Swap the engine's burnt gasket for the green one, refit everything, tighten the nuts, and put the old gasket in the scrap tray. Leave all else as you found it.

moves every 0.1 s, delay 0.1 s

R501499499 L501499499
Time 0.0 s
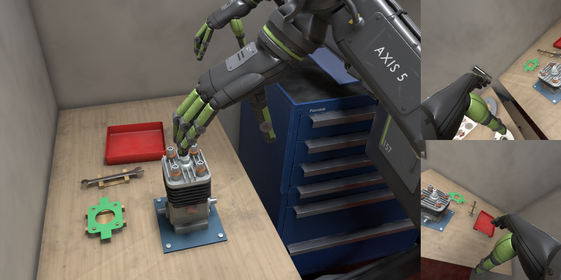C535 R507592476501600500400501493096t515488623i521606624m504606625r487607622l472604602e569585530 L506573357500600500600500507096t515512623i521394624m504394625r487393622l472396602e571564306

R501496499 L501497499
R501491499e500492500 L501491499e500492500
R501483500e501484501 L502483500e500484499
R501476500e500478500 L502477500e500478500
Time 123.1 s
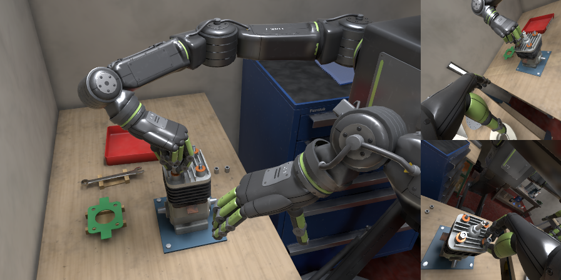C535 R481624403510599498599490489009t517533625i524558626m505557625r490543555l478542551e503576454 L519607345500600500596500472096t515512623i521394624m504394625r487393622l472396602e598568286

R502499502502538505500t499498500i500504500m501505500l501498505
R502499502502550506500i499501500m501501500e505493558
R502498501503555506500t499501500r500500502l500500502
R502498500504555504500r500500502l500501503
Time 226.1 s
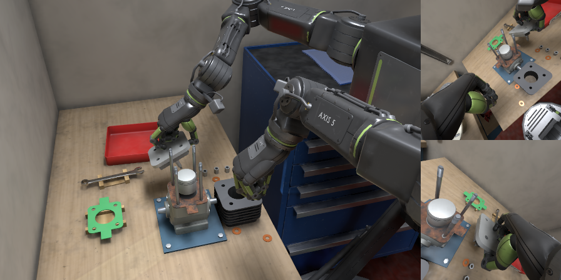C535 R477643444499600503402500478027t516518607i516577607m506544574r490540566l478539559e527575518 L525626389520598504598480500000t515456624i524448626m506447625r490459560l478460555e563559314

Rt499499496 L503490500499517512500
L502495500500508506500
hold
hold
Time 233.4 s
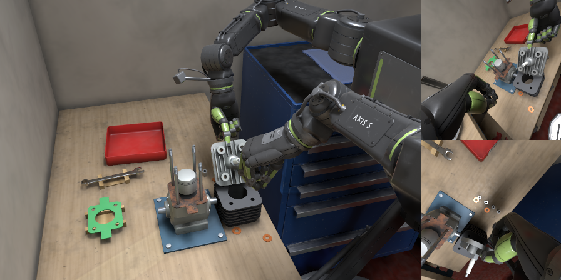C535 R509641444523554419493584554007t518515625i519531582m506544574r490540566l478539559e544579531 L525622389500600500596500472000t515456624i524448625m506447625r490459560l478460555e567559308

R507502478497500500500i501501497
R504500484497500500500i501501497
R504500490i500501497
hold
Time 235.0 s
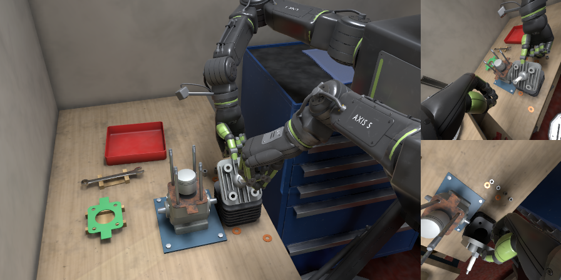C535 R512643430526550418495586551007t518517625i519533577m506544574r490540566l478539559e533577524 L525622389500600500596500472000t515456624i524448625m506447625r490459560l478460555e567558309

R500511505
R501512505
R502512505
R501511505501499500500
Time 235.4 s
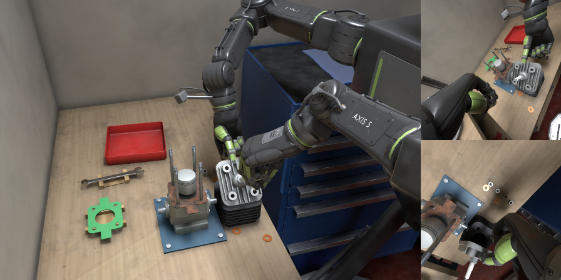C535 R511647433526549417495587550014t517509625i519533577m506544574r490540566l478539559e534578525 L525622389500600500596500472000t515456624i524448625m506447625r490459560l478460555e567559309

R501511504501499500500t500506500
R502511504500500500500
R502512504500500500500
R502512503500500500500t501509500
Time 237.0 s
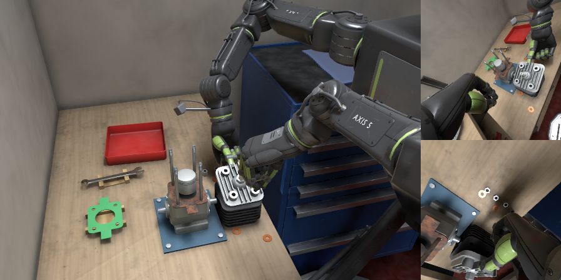C535 R510658438527545415496589545029t514494623i519533577m506544574r490540566l478539559e536581526 L525622389499600500596501471000t515456624i524448625m506447625r490459560l478460555e567559308

L499503519506520506500t500518501i500485501m500485501r500502503
L498505524507526507500t500521500i502482500m500483500r500502504
L497505526508529508500i500487499r500501503l500500502e498515499
L497505527508529508500i499493499e496510502
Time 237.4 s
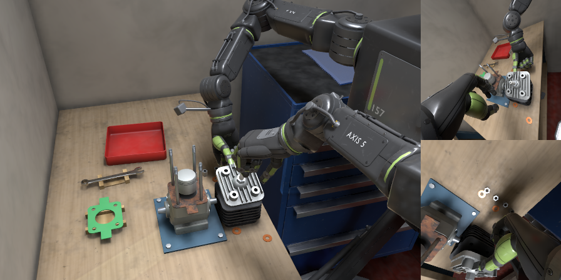C535 R510658438527545415496589546030t514494623i519533577m506544574r490540566l478539559e536581526 L523624399492599510581512442026t515473625i525433626m506432625r490461564l478460557e567565307

Rt501503501 L497506526508528508500r500499501e493506507
L497507523507525507500r500499501l501501502
L497508518506519505500
L498508514505513503500l501501501
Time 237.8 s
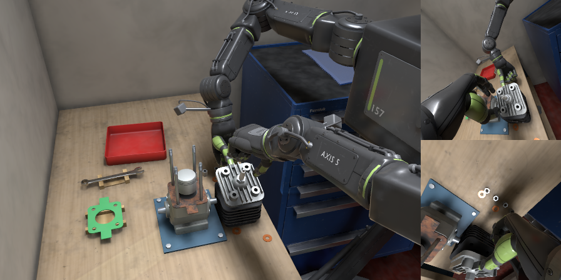C535 R510658438527545415496589546029t514494624i519533577m506544574r490540566l478539559e536581526 L521627411489596525550527418034t515478624i523428625m507428625r490460566l478460559e565567309

L499506510504508502500e492497512
Re497497498 L499504506502505501500e494503508
L500502502501503500500e497504503
hold
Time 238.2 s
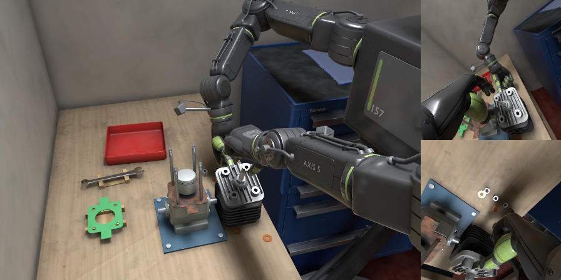C535 R510658438527545415496589546029t515495624i519533577m506544574r490540566l478539559e536580526 L520630415490595530540532414035t515478624i523428625m507428625r490460566l479461560e561565314

hold
Rt500501500
L502500500t500496500i500505500m500504500
L502503501
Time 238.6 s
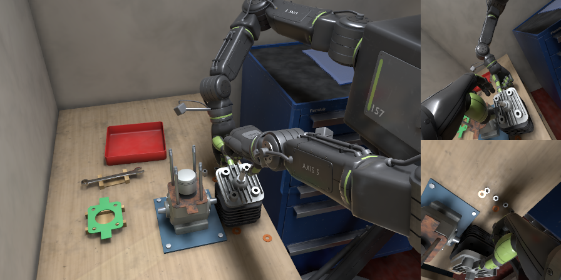C535 R510658438527545415496589546029t515495624i519533577m506544574r490540566l478539559e536580526 L520630415490595531539532414034t515478624i523428625m507428625r490460566l479461560e561566314

L501507502t500496500m500504500
L500513504t500494499i500503499l500500499
L500517505501500499500t500499500i501500500l500501500
Rt500501500 L500517504t501494498i500504499m500503499r500500499l500500499
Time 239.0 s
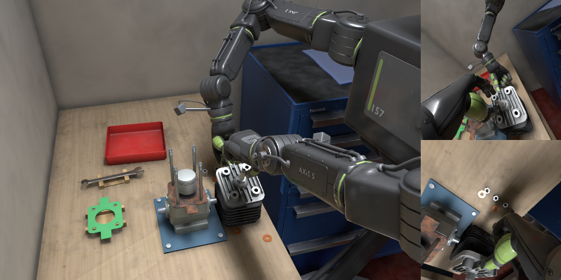C535 R510658438527546415496589546028t514495624i519533577m506544574r490540566l478539559e536580526 L520635417491595531539532414024t515472624i523434625m507433625r490460566l479461559e560568315

L500514503t500502500i500499500m499500500r500500501l500500501
Rt500501500 L500511504t500502501m500500501r500500501
L500509503i500498501m500499501r500500501
L501507502500500500500
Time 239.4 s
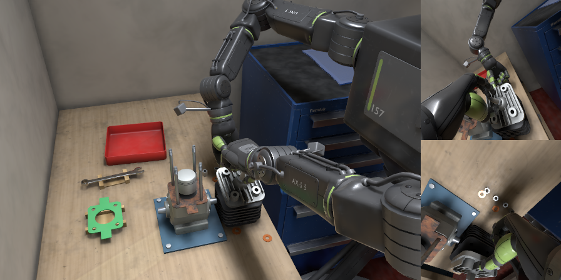C535 R510658438527546415496589546029t513494624i519533577m506544574r490540566l478539559e536580526 L519641418491594532540532414024t515473624i524434625m506433625r490460567l479461560e558575317

L501504501
L501501500
hold
hold
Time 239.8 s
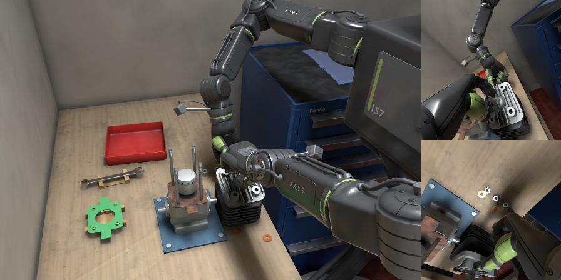C535 R510658438527546415496589546029t513494624i519533577m506544574r490540566l478539559e536580526 L519643419491594532540532414025t515473625i524433626m506433625r490460567l479461560e557577317

Lt500494500i500506500m500505500
hold
Lt500494500i500506500m500505500
Lt500495500i500506500m500505500
Lt500495500i500506500m500505500
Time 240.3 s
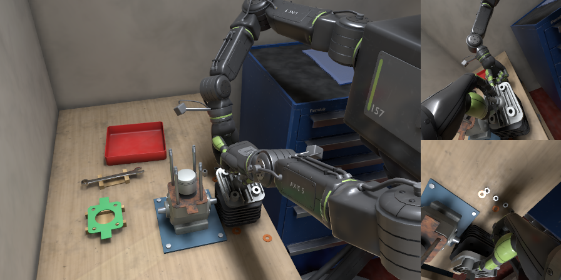C535 R510658438527546415496589546029t514494624i519533577m506544574r490540566l478539559e536580526 L519643419491594532540532414014t515468625i524439626m506438625r490460567l479461560e558577317

Lt500495500i500506500m500505500
Lt500499500i500507500m500506500
Li500501499m500506499
Lm500506500
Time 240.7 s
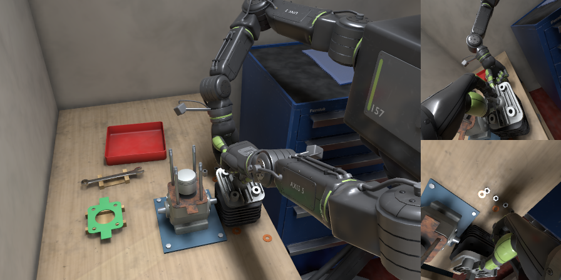C535 R510658438527546415496589546029t514494624i519533577m506544574r490540566l478539559e536580526 L519643419491594532540532414006t515465625i524444627m506444626r490460567l479461560e558577317

Lt502482494i497510496m499506497r500500498l500500499
Lt503470487i496517494m499510493r500500497l501500497
Lt504468485i496519493m499511492
Lm499509494r500500497
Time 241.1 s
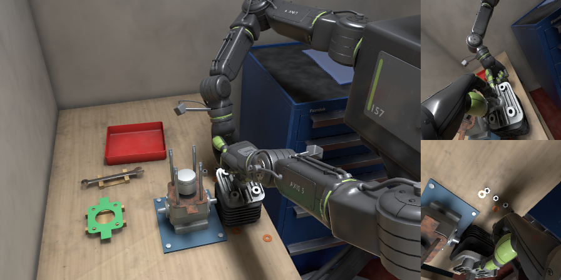C535 R510658438527546415496589546029t513494624i519533577m506544574r490540566l478539559e536580526 L519643419491594532540532414002t515464625i524445626m506448625r490460566l479461560e558577317

Lt504470485m499507496r500500497l501500497
Lt504470484i494510495m499507496r500500497
Rt499500500 Lt505467481i494511494m500509495r500500497
Rt499500500 Lt506466480i494512494m501509495r500500497l500500498
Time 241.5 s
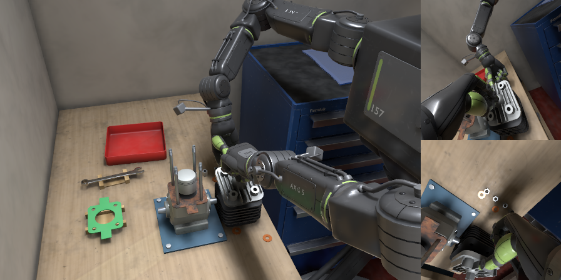C535 R510658439527545415496589546029t514494624i519533577m506544574r490540566l478539559e536580526 L519644418492595531540532414000t514457622i525455623m504454620r490460561l479461555e558577317

Li494512493l500500498
R502498498 Li495515492m500510494r500499497l500500498
R502498499 Lt506467480l500499498
R501498501501496500500 L501497503
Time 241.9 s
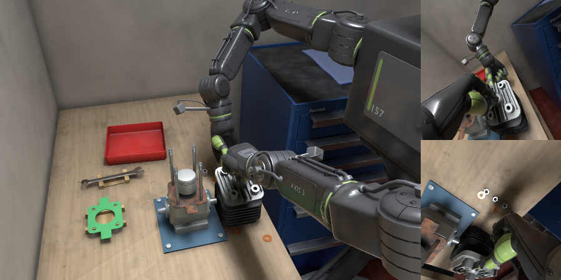C535 R510658439527545415497589546029t514495624i519533577m506544574r490540566l478539559e536580526 L519644418492595531540532414000t514455622i523455623m505454621r491460559l479461553e558577317

R501497502502493499500 Lr499499499
R500497501502490498500t499500500 Lt506468480l500499499
R500497501502488497500 Lr499499499
R500498501502487496500 Lt506471483i495513493m500510495r500499499l500499499
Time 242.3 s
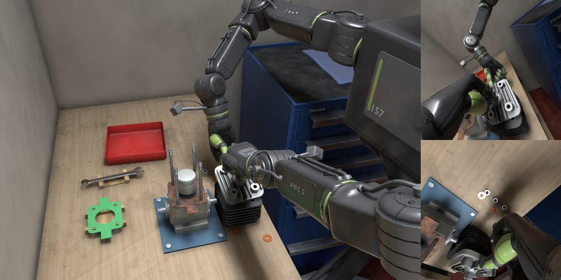C535 R509657440535545418495588546028t517495624i519533577m506544574r490540566l478539559e535580525 L519643419492595531540532414000t514454622i523455624m505453621r490459557l479460552e558578317

R501499500501487496500 Lt506470482m500511494r500498499
R502499500501489497500 Lt506468480i495514492l500499500
R502498500500491499500t495500500
R502498499500494500500
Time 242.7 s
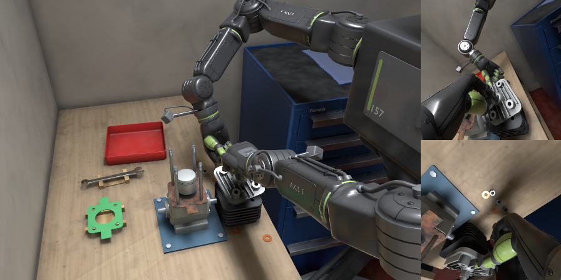C535 R509657441551544426493588547029t523495624i519533577m506544574r490540566l478539559e529579520 L519643419492594532540532414000t514454622i523455624m505453621r490457556l478458551e558578317

hold
hold
R503499500500500502500 L501498498
R503499500500501502500t494500500 L502497496
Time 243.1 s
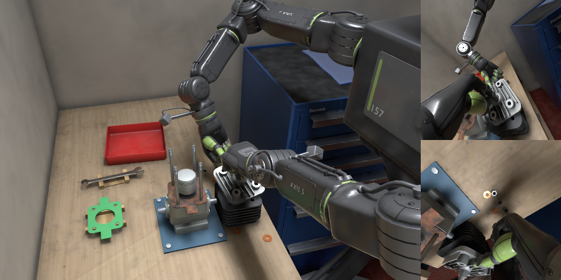C535 R509657441554543428492588547028t526495624i519533577m506544574r490540566l478539559e528579519 L519643419491594532540532414000t514454622i523455623m505453621r490457556l478458551e558578317

R503498500499503503500 L503497494
R502498501499504503500t495501500 L505496492
R501498502499505503500 L506495490
R501498501499505503500 L506493489
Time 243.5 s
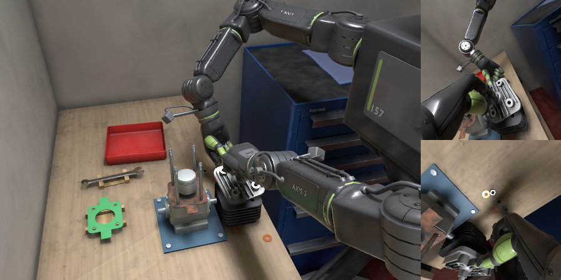C535 R510657441550544426492588547029t524494624i519533577m506544574r490540566l478539559e530580521 L519643417491594532540532414000t514453622i523455624m505453621r490457556l478458551e559577316

R501498501500505502500t499500500 L506490488e507489491
R501498500500505502500 L507486487e509493489
R501499499500505502500 L506482484499497499500e512490486
R502499499499505501500 L504478481497494498500e513484487
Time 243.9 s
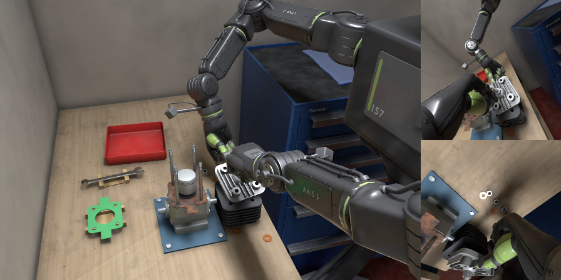C535 R509657442543545422493588547028t519495624i519533577m506544574r490540566l478539559e533580524 L521639412491594532540532414000t514453622i523455624m505453621r490457556l478458551e562572311

R502499500499505501500t502499500 L502473478494490498500t505475486i496511494m500509496r500499498l500499498e514481488
R501498500500505502500 L500469476493486497500t503483491i499507497m500504499e515475490
R501498500500504502500t501499500 L498467474492484496500t501491495i500502499m500500501r500499498e516472491
R502499499500504501500 L496468475492484496500t500499498i500497501m499496502r499499498l500499498e515471494
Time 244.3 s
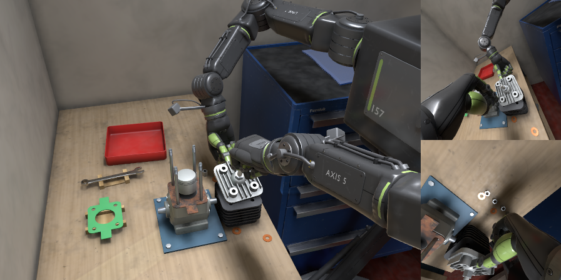C535 R509657442536545418494588546027t520496625i519533577m506544574r490540566l478539559e535580525 L522627402491597523553525419000t515454622i525455623m506452621r490456555l478457549e569564305

R502499499500505501500 L491470478493485496500t499505501i500495502m500494504r499500500l500501500e510471502
R501499499500505501500 L484473482493486496500r500501502l501502503
R501499500500504501500t500498500 L474478488494488496500t500504501r500502504l501502504
R501498500499502501500 L466483493495489496500r500502505l501502504
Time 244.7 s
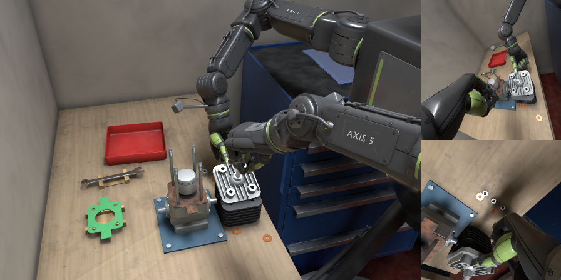C535 R509657441529546416496588547026t520497625i519533577m506544574r490540566l478539559e537580527 L517615392493599510572512432000t515456622i526450626m505448625r490457554l477458549e574552305

L462484495495489496500t502487494i498508497m499507496r500501504l501501503
L463484495495489496500t504473486i494515493m500514491r500500502
Rt501496499 L471487496496492497500t506467480i494518490m499517489r500499499l501499500
Rt500497499 L481491497498495499500t504478488i494512494m500511494r500499497l500499498e492494515
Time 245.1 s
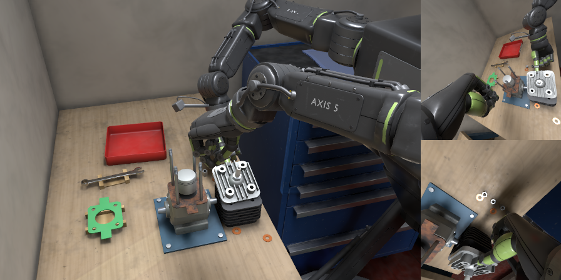C535 R509657441528545415496589546023t520500626i519533577m506544574r490540566l478539559e538580527 L503609389498600503582503443000t515455621i526451625m504449624r490458559l478460553e568548314

L492495497499497500500t502490494i498506497m500506497e496496508
L499497498t500497498i501505499m497501500r500499498l500499498
Lt498504501i502501500m497497503r500499498l500499498
Lt498511503i501496502m499494504r500499498
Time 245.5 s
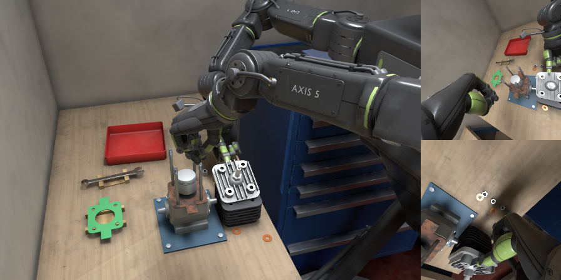C535 R509657441528545415496589546025t519498626i519533577m506544574r490540566l478539559e538580527 L496606388501600500586499449000t516448618i525453624m505452622r490457557l478459551e566547317

Rt501499500 Lt498510502r500501500l500500501
Lr500501502l501501502
R502499499 Lt498508502r500501503l501502503
R502499498 Lm500499500r500501503l501501503
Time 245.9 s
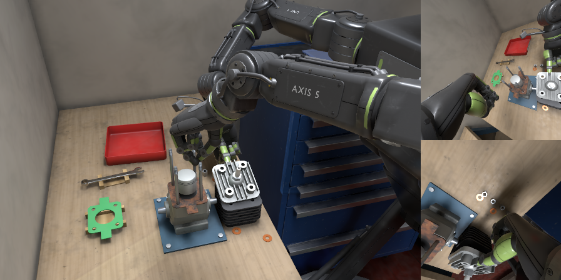C535 R509657441528545415496589546024t520500626i519533577m506544574r490540566l478539559e538580527 L496606388501600500586499449000t514455619i526450626m504447626r490458556l478458551e566547317

Lt501488496i498506498m500507496r500501503
Lt500506502i500498500m501502500r500502508l500502507
Rt500499500 Lt500507503
Lt500508503
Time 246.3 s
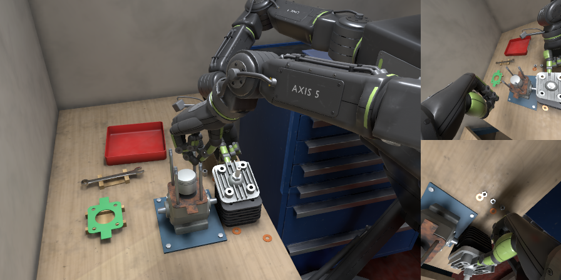C535 R509657441527545415496589546023t520500626i519533577m506544574r490540566l478539559e538580527 L496606388501600500586499449000t513456620i525452625m504448625r490459561l479460555e566547317

Rt498488497 Lt501503502m501501500
R502498498501500500500t498485496 Lt501500501i501496501
Rt498483495
R501498499t498487496 Lt501498500i500497501
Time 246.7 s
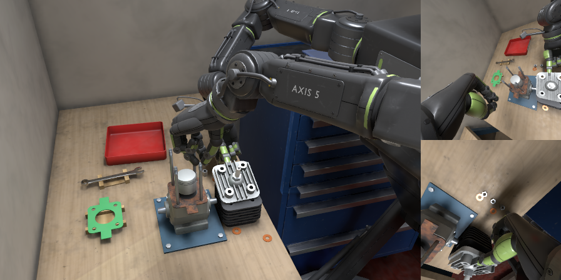C535 R509657441527545415496589546025t520499626i519533577m506544574r490540566l478539559e538580527 L496606388501600500586499449000t514463623i524453625m506449626r490460566l478461560e566547317

Rt499492498 Lt501500500
Rt499498500 Lt502485495i498505498m500508496r500500498l501499498
Rt500498500 Lt504471487i496513493m499515491r500500497l501499497
Rt501498500 Lt506464480i494517490m498518488r500500497
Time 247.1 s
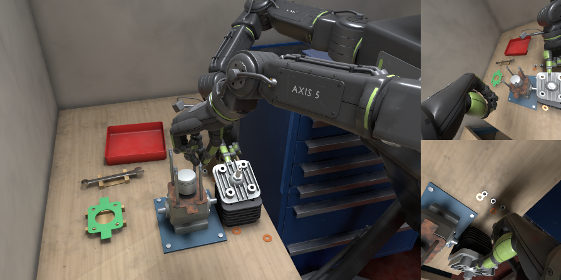C535 R509657441528546416496588547027t519496625i519533577m506544574r490540566l478539559e538580527 L496606388501600500586499449000t515461623i523452625m506450625r490460566l478461560e566547317

Rt503497499 Lt505473485i497513493m498513491r500500497l501499497
Rt504496499 Lt504481491i500508496m499508495r500500497
Rt505494498 Lt502491496i500504498m499504498r500500497l500500498
Rt505492497 Lt501500499i501501500m499500500r500500497l500500498
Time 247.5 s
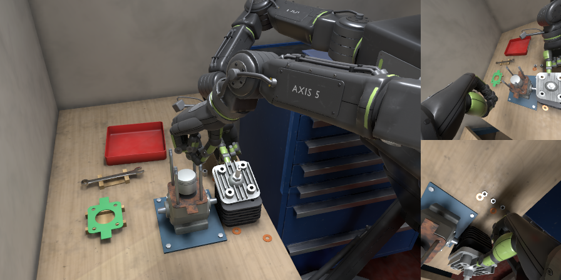C535 R509657441528546416496588547026t521497625i519533577m506544574r490540566l478539559e538580527 L496606388501600500586499449000t515456621i523452625m506452624r490460562l479460556e566547317

Rt506490497 Lt500506501i500497501m500498501r500500497l500500498
Rt506493498 Lm500498501l500499498
Rt504498499 Li500499500r500499499
R501498499499501500500t503499499 Lr500498500l500499500
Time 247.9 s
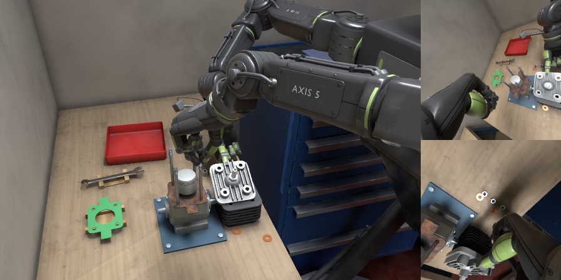C535 R509657441528546415496588547029t526494624i519533577m506544574r490540566l478539559e538580527 L496606388501600500586499449000t515461622i524452625m505451625r490460559l479460553e566547317

R501496499497501500500t502499499 Lt502489496i499503499m500506497r500499501l500500501
R501494500495501500500t502503500 Lt504475488i497510495m499513492
R500491501492502499500t504505501 Lt506467482i496514492m499516489r499499499l500500499
R500488500489502499500t501503501 Lt504477488i497509495m498511493r500499497l500499498
